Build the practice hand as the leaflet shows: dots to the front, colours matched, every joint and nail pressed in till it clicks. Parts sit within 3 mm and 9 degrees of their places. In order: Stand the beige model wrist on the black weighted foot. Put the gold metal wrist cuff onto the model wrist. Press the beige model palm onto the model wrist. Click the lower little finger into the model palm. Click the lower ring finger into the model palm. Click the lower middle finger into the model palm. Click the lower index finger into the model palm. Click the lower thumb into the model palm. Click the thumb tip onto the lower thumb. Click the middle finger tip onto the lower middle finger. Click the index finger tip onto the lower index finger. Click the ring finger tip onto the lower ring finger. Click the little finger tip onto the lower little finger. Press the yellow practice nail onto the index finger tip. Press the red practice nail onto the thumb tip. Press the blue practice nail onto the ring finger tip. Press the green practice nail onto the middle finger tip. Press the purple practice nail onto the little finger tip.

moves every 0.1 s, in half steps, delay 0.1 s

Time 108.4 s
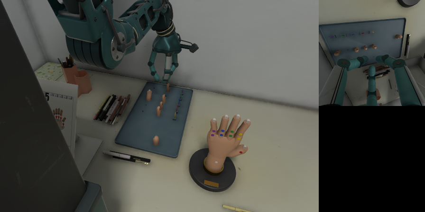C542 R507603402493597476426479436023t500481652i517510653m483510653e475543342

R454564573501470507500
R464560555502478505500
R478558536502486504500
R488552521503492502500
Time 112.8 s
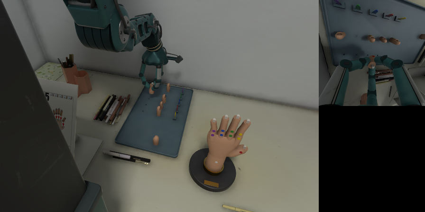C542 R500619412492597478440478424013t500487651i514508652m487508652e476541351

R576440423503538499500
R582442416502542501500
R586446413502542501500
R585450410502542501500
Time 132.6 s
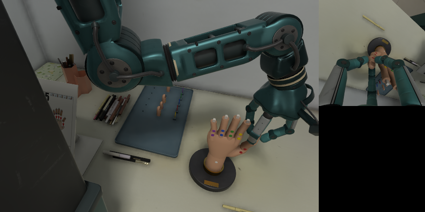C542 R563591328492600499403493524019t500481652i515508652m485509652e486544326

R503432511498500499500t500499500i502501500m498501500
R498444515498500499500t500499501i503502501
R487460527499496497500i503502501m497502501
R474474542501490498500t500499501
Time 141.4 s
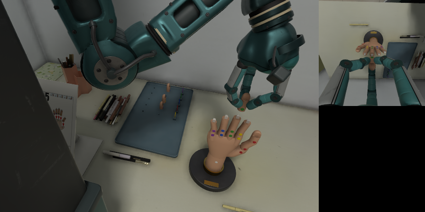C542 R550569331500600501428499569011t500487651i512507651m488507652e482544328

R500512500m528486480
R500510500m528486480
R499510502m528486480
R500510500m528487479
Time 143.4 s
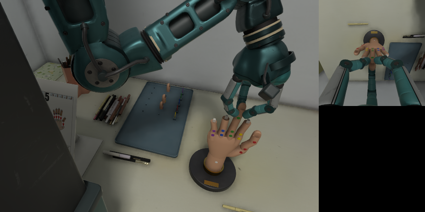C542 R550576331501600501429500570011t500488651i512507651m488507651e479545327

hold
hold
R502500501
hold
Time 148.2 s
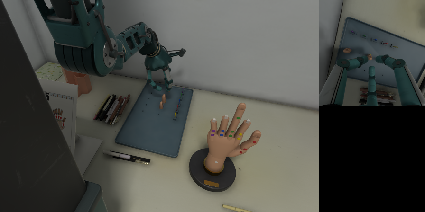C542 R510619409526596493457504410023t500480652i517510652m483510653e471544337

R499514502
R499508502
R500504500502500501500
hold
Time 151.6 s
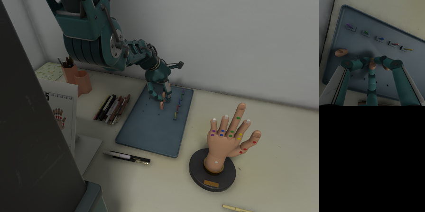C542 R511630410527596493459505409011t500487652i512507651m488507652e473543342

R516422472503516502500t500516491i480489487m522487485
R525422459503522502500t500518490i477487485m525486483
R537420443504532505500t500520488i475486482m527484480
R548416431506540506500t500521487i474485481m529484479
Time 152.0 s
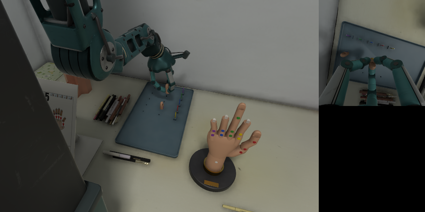C542 R514616405525597493450507414010t500487652i512507651m488507652e471545333

R554418420506544506500
R556422417504548505500i474486481
R557426413504550505500
R558428411502550504500
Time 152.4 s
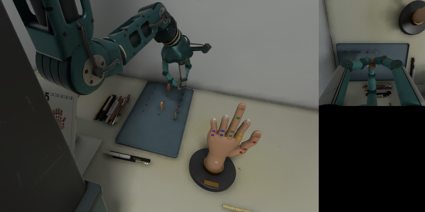C542 R524599389518598492427508433010t500488651i512507651m488507652e468545325

R559430409502552504500
R560432410502552504500
R560434410501552503500
R561436408499554502500
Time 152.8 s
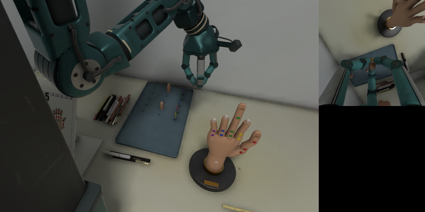C542 R536584370511599490407507463010t500488651i512507651m488507652e468545325

R561438406498556503500
R560442403498556503500
R555450407498554503500
R549458413496550502500
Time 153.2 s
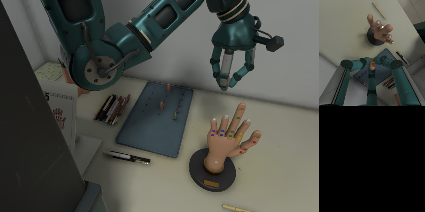C542 R548571351504599488400504501010t500488651i512507651m488507652e476545329

R537472427496542502500
R525488440495534502500
R514508455495526502500
R506520465497520501500t500516492i480490488m522487485
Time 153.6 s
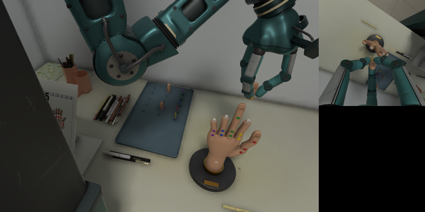C542 R555565335498599486405503531010t500488651i512507651m488507652e486543331

R501522478498514499500t500514492i481491489m521488486
R500518488i481491489
R500512496i481491489
R501508498i481491489
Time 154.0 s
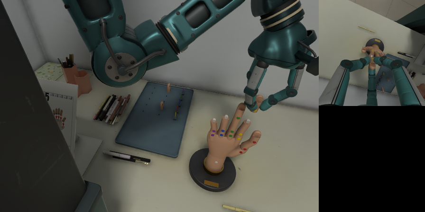C542 R556569330496599485409503540011t500487652i512507651m488507652e486543330

Ri481491489
Ri481491489
Ri481491489
Ri481491489
Ri481491489
R500502500i481491489
Ri481491489
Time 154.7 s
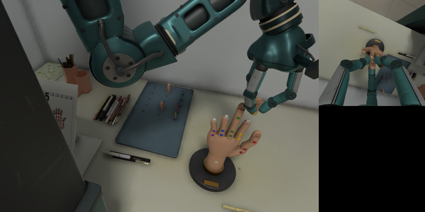C542 R556570330497599485408503540011t500487652i512507651m488507652e485544329

R500500500500502500500i481491489
R499502502502504501500i481491489
R497506501503506499500i481491489
R498508499504508498500i481491489
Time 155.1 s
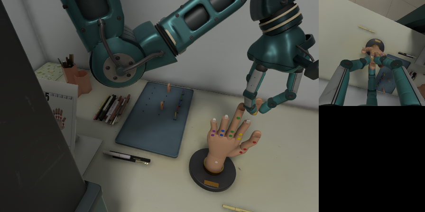C542 R556571330496599485409503541011t500487652i512507651m488507652e485543329

R498508499504508498500i481491489
R500508500i481491489
R500510500i481491489
R500510500i481491489
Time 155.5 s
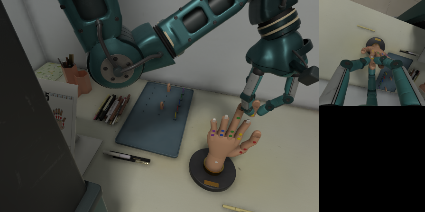C542 R556572330497599488411503546011t500487652i512507651m488507652e484544329

R497512501i481491489
R499512502i481491489
R500512500i481491489
R500510500i481491489
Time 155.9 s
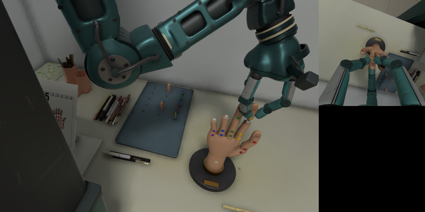C542 R556575330497599488411503546011t500487652i512507651m488507652e483544329

R500510500i481491489
R500510500i481491489
R500512500i481491489
R500512500i481491489
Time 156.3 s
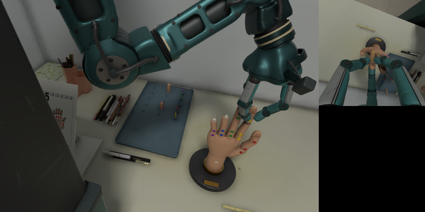C542 R556577330497599488411503546011t500487652i512507651m488507652e483544329

R500512500i481491489
R498512499t500516492i480490488m522487485
R498516499500500500500t500518490i477489485m525486482
R500520500t500520489i474487483m527484480
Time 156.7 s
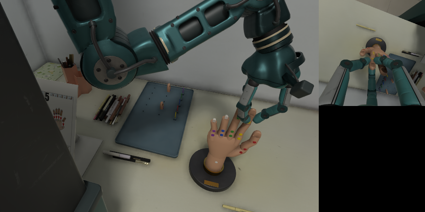C542 R556578330497599488411503546010t500487651i512507651m488507652e482544328

R497524501t500521488i474487482m528484479
R497522501t500521487i474485481
hold
R502502501499500502500
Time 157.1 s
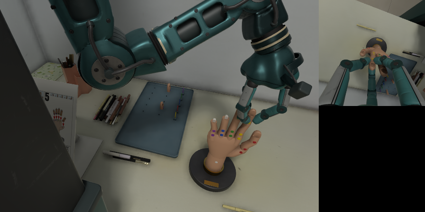C542 R556579330498599488411504546010t500488651i512507651m489507652e482544328

hold
hold
hold
hold
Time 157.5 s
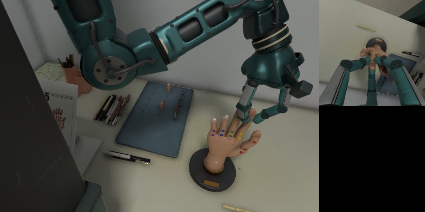C542 R556579330498599487411504546010t500488651i512507651m489507652e482544328

hold
R502500501
hold
hold
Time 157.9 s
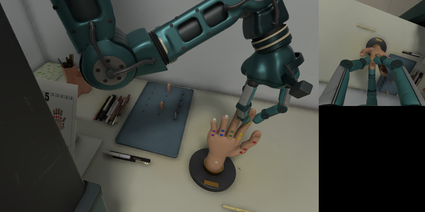C542 R556579330498599487411504546010t500488651i512507651m489507652e482544328

hold
R500500500
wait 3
Rt500515492i481489488m521488487
Rt500504498i494497497m506496497
Rt500499500i501500500m499500500
Rt500499500
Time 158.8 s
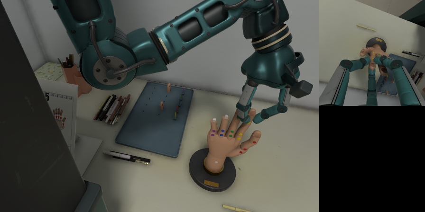C542 R556578330498599487411504546012t500487652i513507651m488507652e482544328

Rt500499500i501501500m499501500
Rt500498499i501501499m499501499
Rm498501499
Ri501501499
Ri501500500
hold
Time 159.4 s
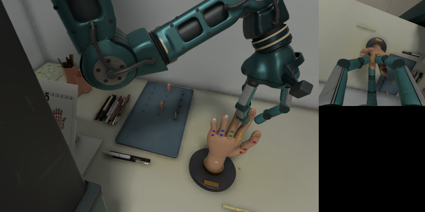C542 R556579330498599487411504546018t500484651i515509651m485509652e482544328

R500498500t500499501i500500501m499501501
R500488500502500501500t500498501i501500501
R499474502t500498501
R497452505502498501500t500498501i501501501
R496438511502496501500
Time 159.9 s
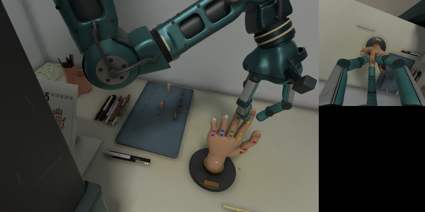C542 R556575330497599488411503546021t500482652i516509652m484509652e483544329

R494440519502492501500
R489456531504490500500m499500500
R482478547506486501500
R472496565509482500500
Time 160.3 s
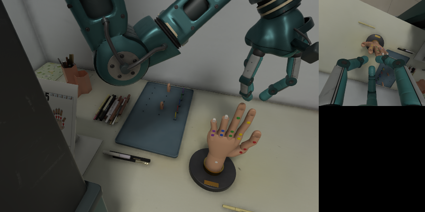C542 R554564335498600490409502540022t500481652i517510653m483510653e486543330

R464514588512476500500
R457526604513472498500
R452536613513470498500
R452544613514470499500
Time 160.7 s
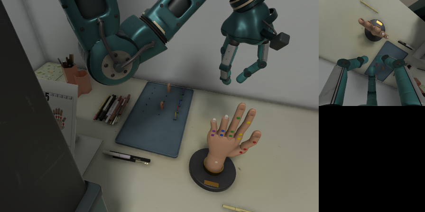C542 R546567354500600497403501523022t500481652i517510653m483510653e482544332

R453550611515470497500
R454554610515470495500
R454556610515472495500
R455558608515472495500
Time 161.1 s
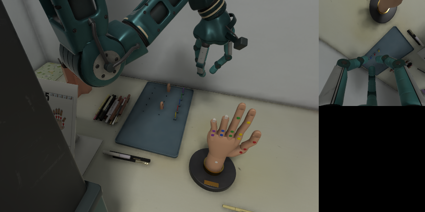C542 R537578378503600506400502502022t500481652i517510653m483510653e475545331

R455562608515472495500
R456564606513472494500
R457566604513474494500
R458572603513474494500
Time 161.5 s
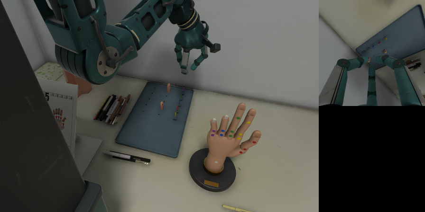C542 R527590400504599515402507483022t500481652i517510653m483510653e473545332

R460576599513476494500
R461580593511476493500
R467578578511480493500
R474576561508484493500
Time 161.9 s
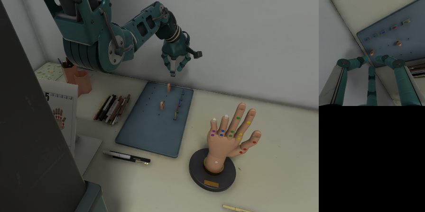C542 R519606420506597523407513466022t500481652i517510653m483510653e474544339

R483570541506490497500
R491562525505494498500
R496544511
R500526504
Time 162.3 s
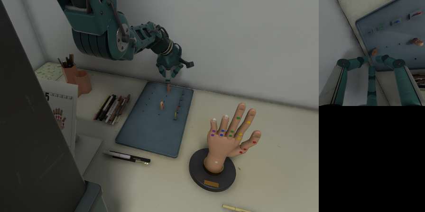C542 R516620428506596527409517461022t500481652i517510653m483510653e476542347

R502514501
R500508500
R500504500
hold
